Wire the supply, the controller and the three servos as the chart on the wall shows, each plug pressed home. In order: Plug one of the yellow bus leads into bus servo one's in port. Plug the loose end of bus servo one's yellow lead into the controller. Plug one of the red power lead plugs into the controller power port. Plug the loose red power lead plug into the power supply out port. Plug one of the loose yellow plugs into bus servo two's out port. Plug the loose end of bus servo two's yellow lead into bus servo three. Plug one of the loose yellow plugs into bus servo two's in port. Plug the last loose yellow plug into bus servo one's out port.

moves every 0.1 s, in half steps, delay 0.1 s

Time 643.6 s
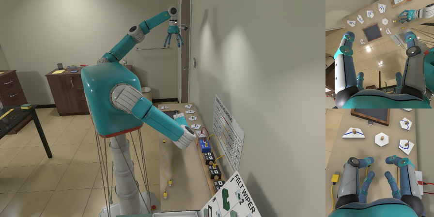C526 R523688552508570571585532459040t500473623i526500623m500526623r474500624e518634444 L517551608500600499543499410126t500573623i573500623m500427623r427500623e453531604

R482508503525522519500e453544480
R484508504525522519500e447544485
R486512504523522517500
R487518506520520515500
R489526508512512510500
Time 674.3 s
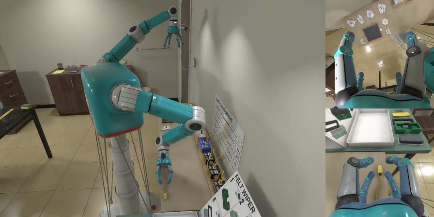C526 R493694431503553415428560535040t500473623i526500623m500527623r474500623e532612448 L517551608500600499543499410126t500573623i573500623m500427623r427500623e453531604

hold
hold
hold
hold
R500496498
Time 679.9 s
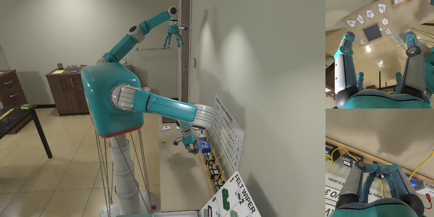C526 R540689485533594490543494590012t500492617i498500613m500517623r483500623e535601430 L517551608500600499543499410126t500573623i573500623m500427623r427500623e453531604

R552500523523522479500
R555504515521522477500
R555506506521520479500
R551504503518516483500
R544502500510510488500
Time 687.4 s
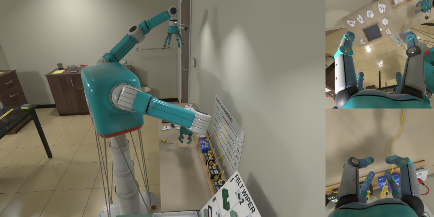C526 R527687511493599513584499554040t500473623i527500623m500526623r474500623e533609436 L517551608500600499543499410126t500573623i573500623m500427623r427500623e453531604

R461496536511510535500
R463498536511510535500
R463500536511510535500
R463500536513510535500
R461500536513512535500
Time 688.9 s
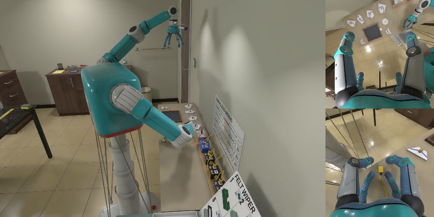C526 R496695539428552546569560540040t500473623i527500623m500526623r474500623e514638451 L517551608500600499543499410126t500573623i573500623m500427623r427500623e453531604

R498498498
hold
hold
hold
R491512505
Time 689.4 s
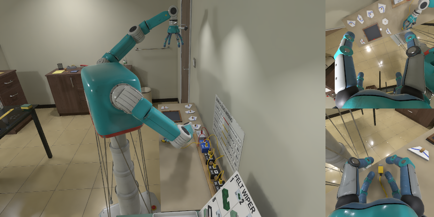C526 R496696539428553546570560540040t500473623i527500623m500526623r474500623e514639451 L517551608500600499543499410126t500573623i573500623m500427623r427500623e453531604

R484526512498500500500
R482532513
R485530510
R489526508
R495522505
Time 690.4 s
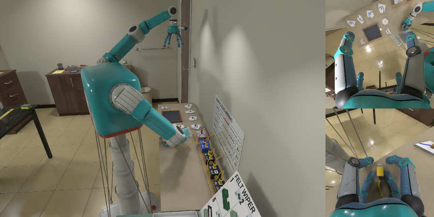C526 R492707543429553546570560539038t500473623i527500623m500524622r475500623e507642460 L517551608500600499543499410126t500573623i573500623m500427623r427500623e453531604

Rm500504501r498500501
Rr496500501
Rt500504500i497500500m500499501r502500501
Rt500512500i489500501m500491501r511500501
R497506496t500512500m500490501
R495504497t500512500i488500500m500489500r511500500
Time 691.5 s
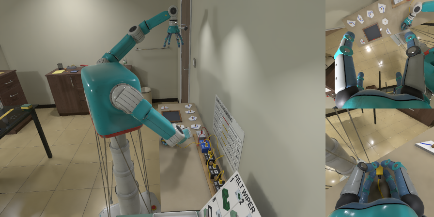C526 R492708543428553545569560540015t500490623i512500623m500518624r482500624e507642461 L517551608500600499543499410126t500573623i573500623m500427623r427500623e453531604

Rt500518487i474500480m500465476r536500475
Ri478500483m500465475r536500474
R498498498t500513491i481500486m500466477r535500476
R498480498498500498500t500516488i477500481m500462471r539500470e516490486
R501456494497500496500t500519485i474500477m500460466r542500465
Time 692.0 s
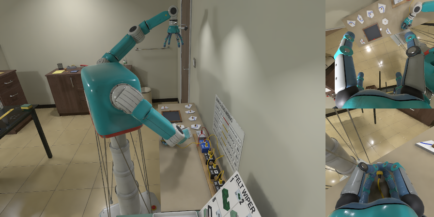C526 R492707542429554545570560539008t500495619i505500618m500517624r483500624e508642459 L517551608500600499543499410126t500573623i573500623m500427623r427500623e453531604

R512436482496496486500i473500476m500459465r542500464
R519432463495492477500
R528446443492490471500
R536466428489490467500
R541480419489488467500e542446440
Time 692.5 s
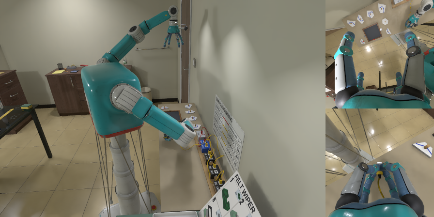C526 R499694531440571537579545541008t500496619i505500618m500517624r483500624e521631443 L517551608500600499543499410126t500573623i573500623m500427623r427500623e453531604

R541486419491488467500e534446443
R541488419491488467500
R541488419489490467500
R541488417489490467500
R543488417489488465500
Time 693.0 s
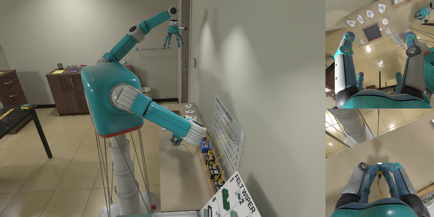C526 R511692508463589525586523546008t500496619i505500618m500517624r483500624e528617428 L517551608500600499543499410126t500573623i573500623m500427623r427500623e453531604

R541490417489488465500
R541490419489490467500
R541490419489490467500
R541488417489490465500
R539490418489488467500e491462451
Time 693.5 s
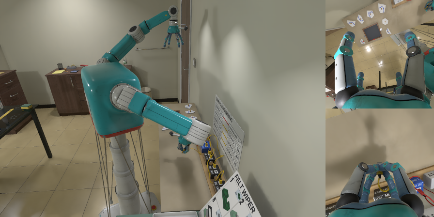C526 R523691488489598515585502553008t500496619i505500618m500517624r483500624e529608416 L517551608500600499543499410126t500573623i573500623m500427623r427500623e453531604

R541490417489488467500e487464451
R541490417489490465500e483468450
R541490417489490465500
R543492419489490467500
R548492423489490467500
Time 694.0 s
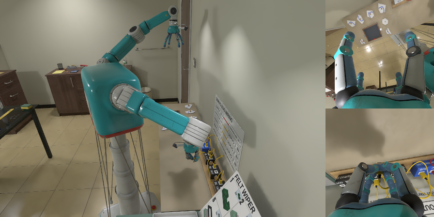C526 R536689466520598506576481562008t500496619i505500618m500517624r483500624e525599402 L517551608500600499543499410126t500573623i573500623m500427623r427500623e453531604

R555496434489490467500
R563500449491490467500
R566506468492490471500
R565506485492492475500
R554506496494494483500
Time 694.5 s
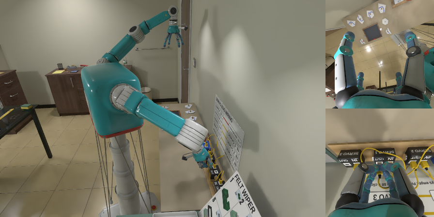C526 R556690453548587502561465571008t500496619i505500618m500517624r483500624e520598395 L517551608500600499543499410126t500573623i573500623m500427623r427500623e453531604

R540504500496498488500
R524500501e508502511
hold
hold
hold
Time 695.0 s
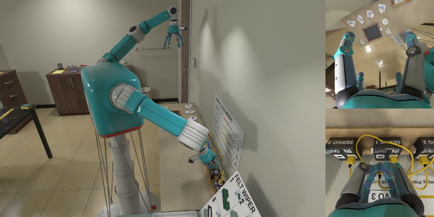C526 R562691453553585501558463572008t500496619i505500618m500517624r483500624e521599397 L517551608500600499543499410126t500573623i573500623m500427623r427500623e453531604

hold
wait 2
R498506502502500498500
R498516502
R498516502502500498500
R498510500
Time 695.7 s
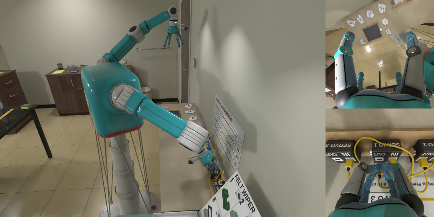C526 R562694453554584502558462572008t500496619i505500618m500517624r483500624e521602398 L517551608500600499543499410126t500573623i573500623m500427623r427500623e453531604

R498504500
R498502498
R498506498
R498510500
R498512500
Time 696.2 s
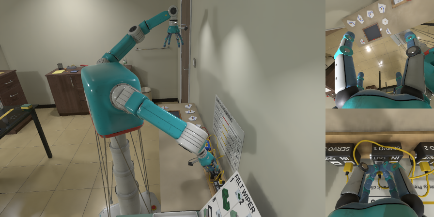C526 R562696453554584502558461572008t500496619i505500618m500516624r483500624e521603398 L517551608500600499543499410126t500573623i573500623m500427623r427500623e453531604

R498516498
R498520498
R498520498
R498516500
R498514500
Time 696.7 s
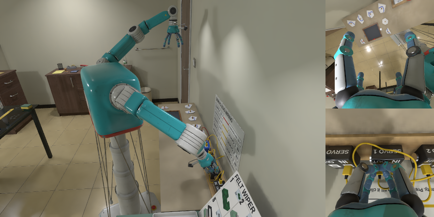C526 R562698453555583502557460572008t500496619i505500618m500516624r483500624e521605399 L516551608500600499543499410126t500573623i573500623m500427623r427500623e453531604

R498508500
R498502500
R498498500
R498496500
hold
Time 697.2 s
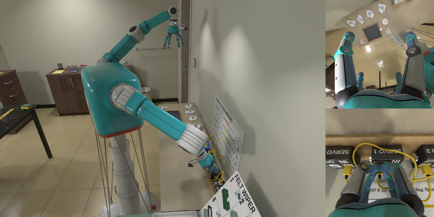C526 R562698453554584502558461572008t500496619i505500618m500516624r483500624e521605399 L517551608500600499543499410126t500573623i573500623m500427623r427500623e453531604

R498496500
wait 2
R498498500r542500465
R498500500t500513489i480500483m500465473r536500472
Rt500498499i498500497m500484490r517500489
R498498500t500484503i515500504m500503498r498500498
R498496500t500482504i519500505m500508499r493500499
R498492500m500508500r493500500
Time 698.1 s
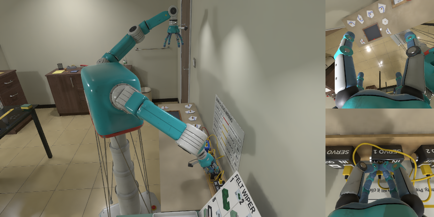C526 R561698453554584502558461572018t500488620i510500619m500518623r481500623e521605399 L517551608500600499543499410126t500573623i573500623m500427623r427500623e453531604

R496490501t500489503m500507500r494500499
R488490500t500491503i507500502m500506501r497500500
R479486497t500492502m500504500r499500500
R471478496i502500500m500501500r501500500
R461468497t500499500i499500500m500498500
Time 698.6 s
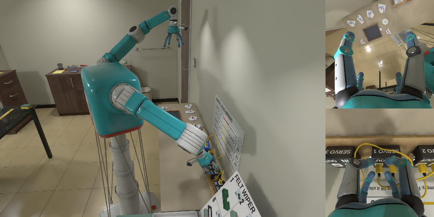C526 R559696453554584502558461572038t500475623i524500623m500526623r475500623e520604397 L517551608500600499543499410126t500573623i573500623m500427623r427500623e453531604

R452462501498498500500t500503499r501500500e496478486
R446464504491492507500
R441468510486486514500t500497500i505500500m500504500r495500500
R439464527480482519500t500487500i514500500m500513500r486500500
R441460541477480521500t500486500i515500500m500515500r485500500
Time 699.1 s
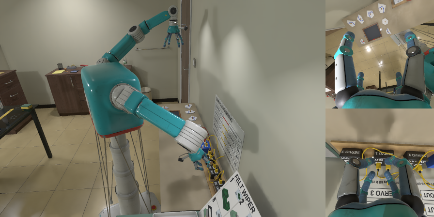C526 R544687454548588499554471579040t500473623i526500623m500526623r474500623e521598396 L517551608500600499543499410126t500573623i573500623m500427623r427500623e453531604

R445458552477478523500
R447456556479478523500m500506500
R453458553479480521500t500498500e539496563
R460466544482484517500e535494562
R475478526489490510500e519498538
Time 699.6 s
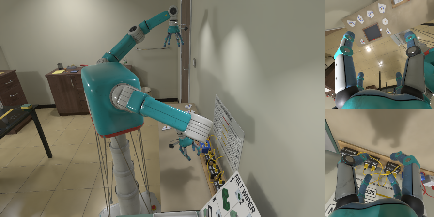C526 R530677467531594488540498592066t500461623i539500624m500539623r460500623e530597411 L517551608500600499543499410126t500573623i573500623m500427623r427500623e453531604

hold
hold
hold
hold
hold
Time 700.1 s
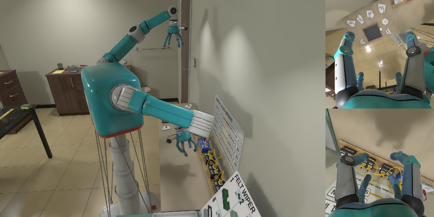C526 R528675469529595486537502593066t500460623i539500624m500539623r460500623e531597412 L517551608500600499543499410126t500573623i573500623m500427623r427500623e453531604

hold
hold
R498496500
hold
hold
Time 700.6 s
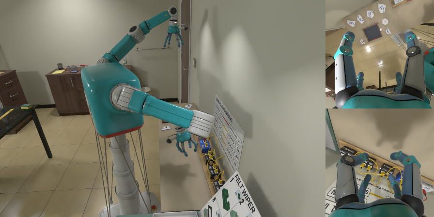C526 R528675469529595486538502593066t500460623i539500624m500539623r460500623e531597412 L517551608500600499543499410126t500573623i573500623m500427623r427500623e453531604

hold
hold
hold
hold
hold
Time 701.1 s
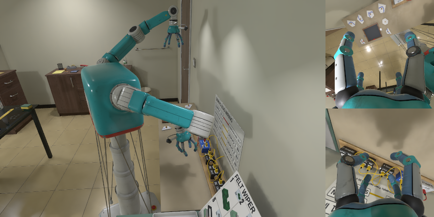C526 R528675469529595486538502593066t500460623i539500624m500539623r460500623e531597412 L517551608500600499543499410126t500573623i573500623m500427623r427500623e453531604

done
